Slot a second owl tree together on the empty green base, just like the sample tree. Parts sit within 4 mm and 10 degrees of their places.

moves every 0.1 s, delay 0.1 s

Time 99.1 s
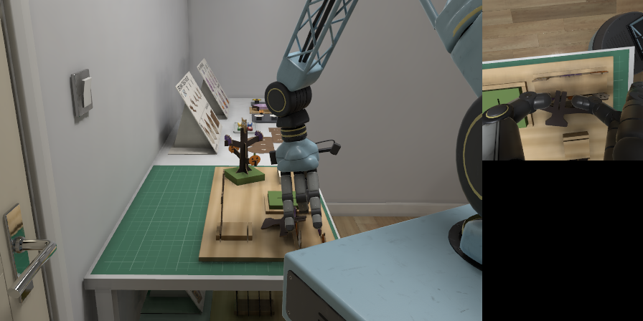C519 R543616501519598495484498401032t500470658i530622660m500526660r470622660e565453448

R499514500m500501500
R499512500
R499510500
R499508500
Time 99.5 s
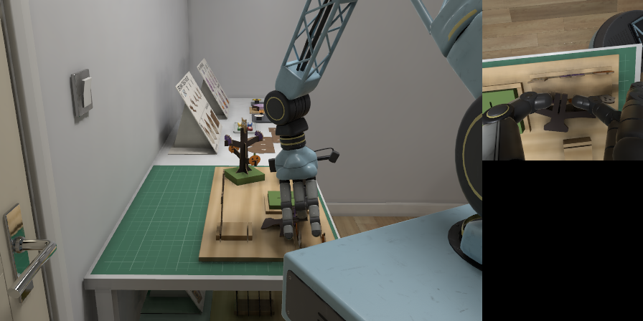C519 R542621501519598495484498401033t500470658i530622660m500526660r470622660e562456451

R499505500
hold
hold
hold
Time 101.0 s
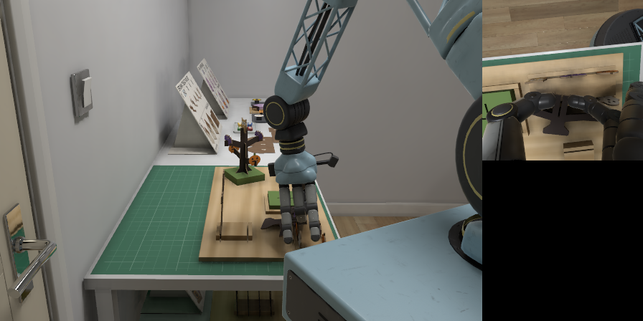C519 R542622501519598495484498401018t500477658i530621660m500518660r470621660e562457451

Rt500500499i500503497m500498499r500503497
Rt500501498i500499501m500497497r500499501
Ri500497503r500497503
Rt500504499i500496503m500495498r500496503
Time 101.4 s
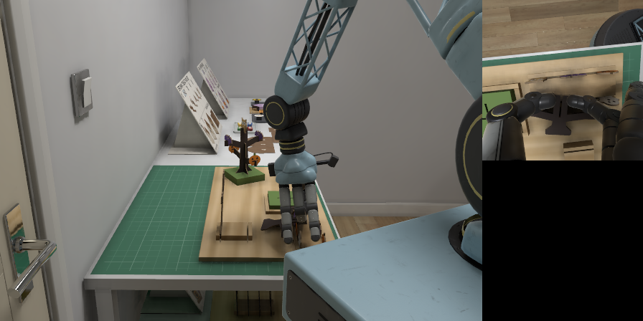C519 R542622501519598495484498401017t500476658i530619662m500517660r470619662e562457451

Rt500504499i500496503r500496503
Ri500496503r500496503
Ri500495503r500495503
hold
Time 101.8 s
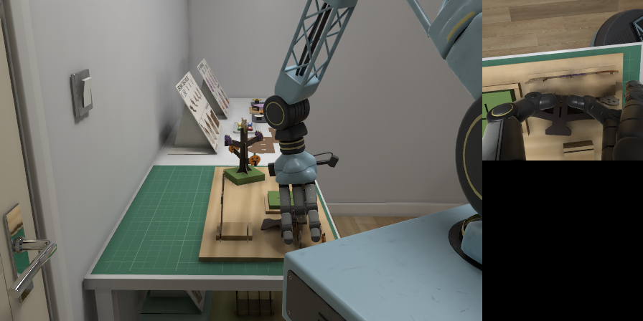C519 R542622501519598495484498401017t500477658i530614666m500518660r470614666e562457451

Ri500496503r500496503
R500499500i500494503r500494503
R500496499
R500493499i500497502r500497502
R500491499i500499501r500499501
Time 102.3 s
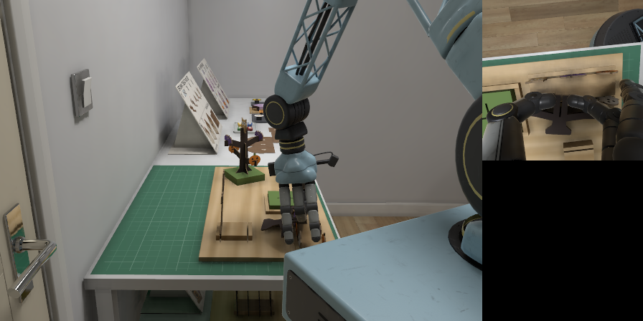C519 R542621501519598495484498401017t500477658i530606670m500517660r470606670e562456450

R500490499
R500489500
R500488500
R500487500
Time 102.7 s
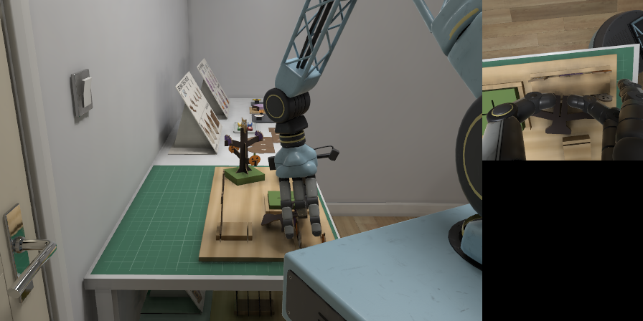C519 R542616501519598495484498401017t500477658i530606671m500517660r470606671e563453448

R500487500
R500487500
R500491500
R500496500
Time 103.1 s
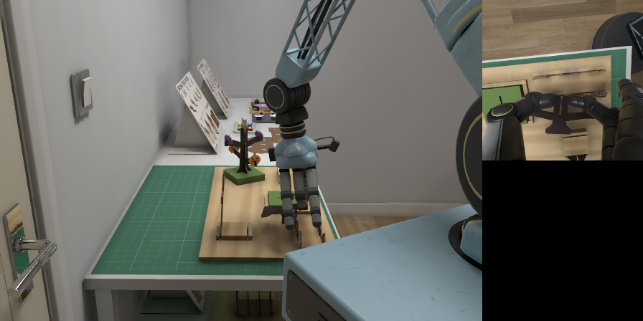C519 R542611501519598495484498401017t500477658i530606671m500517660r470606671e564450446

hold
hold
hold
hold
R502491502501505503500
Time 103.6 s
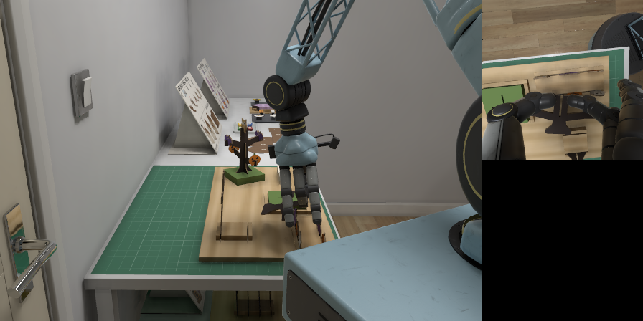C519 R542611501519598495484498401017t500477658i530606671m500517660r470606671e564450446

R503483504502510506500
R504477506503516507500
R504477508503520507500
R503483509503522505500
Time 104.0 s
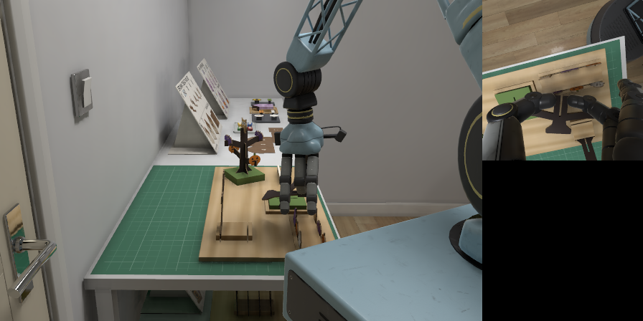C519 R543602504508600496459499409017t500477658i530606671m500517660r470606671e571444441

R503490509502523503500
R501494509500523502500
R500495509500523501500
R501496508500523500500
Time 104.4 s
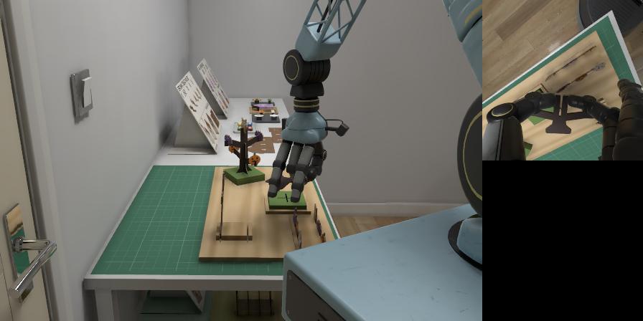C519 R544599507504600495433499425017t500477658i530606671m500517660r470606671e571443440

R501495508501523500500
R501495508501523501500
R502495508500523501500
R501496508500523500500
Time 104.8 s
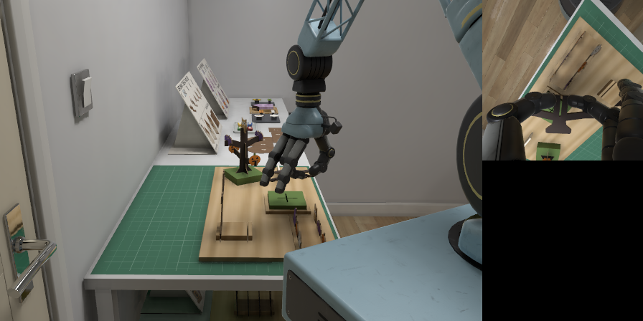C519 R544597511501600495410499457017t500477658i530606671m500517660r470606671e569443440

R501496509501523500500
R501496508501523500500
R502495508501524500500
R500495508500523500500
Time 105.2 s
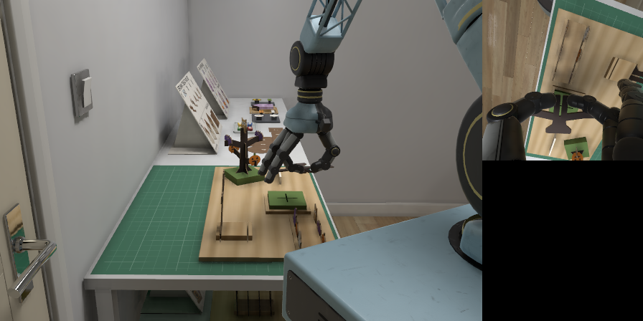C519 R544595515500600496400499492017t500477658i530606671m500517660r470606671e566443440

R500495508500523500500
R502496508501523500500e489500498
R501496508501523500500
R501495508501523500500
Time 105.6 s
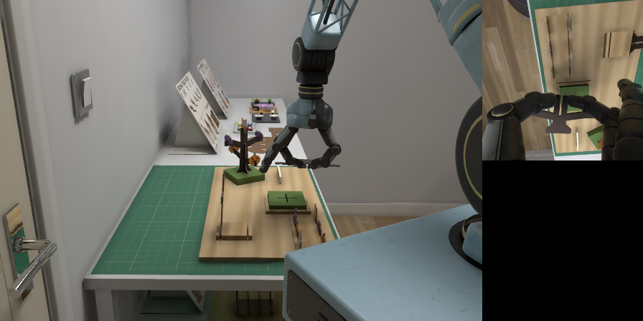C519 R545594518499600497402499522017t500477658i530606671m500517660r470606671e562443439

R501495508501523500500
R501496508501523500500
R500496508500523500500
R501495508500523499500
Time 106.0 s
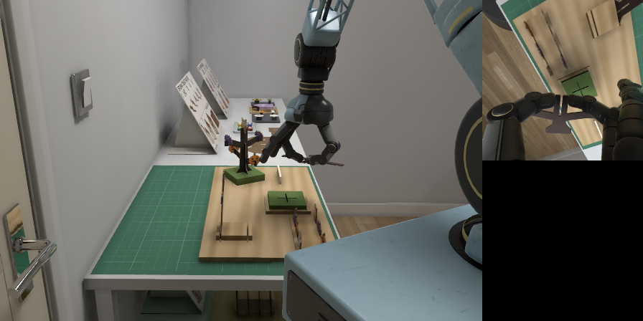C519 R545592521498600498416499555017t500477658i530606671m500517660r470606671e558444439

R501495508501523499500
R501496508501523500500
R501496508500523500500
R501496508500524499500
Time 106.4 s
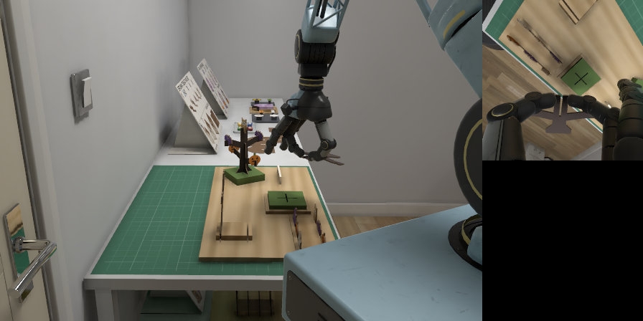C519 R545590525498600499440499580017t500477658i530606671m500517660r470606671e554444438

R500496508501524499500
R500495508501523500500
R502495508500523500500
R502495508500523499500
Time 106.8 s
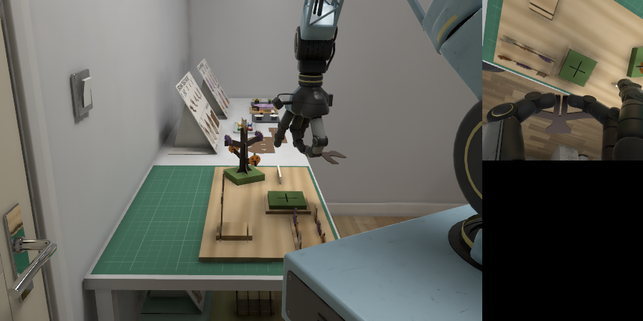C519 R546588529499600500473499596017t500477658i530606671m500517660r470606671e549446438

R500496508500522501500
R499497508500517507500
R501499507500512515500e524501507
R501501505500506520500e532501509
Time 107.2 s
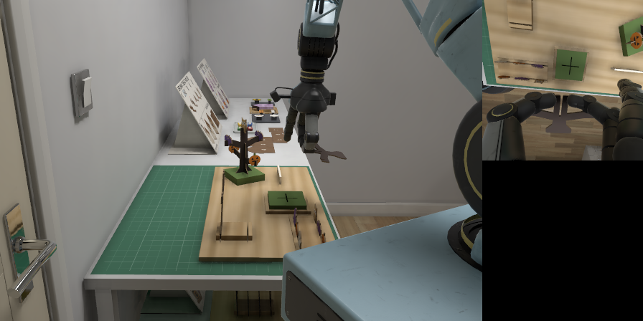C519 R545587532489599501499499600017t500477658i530606671m500517660r470606671e552447440

R499502503500502523500e535504512
R499502504501500524500
R500503504501499525500
R501503504501499525500e551513516
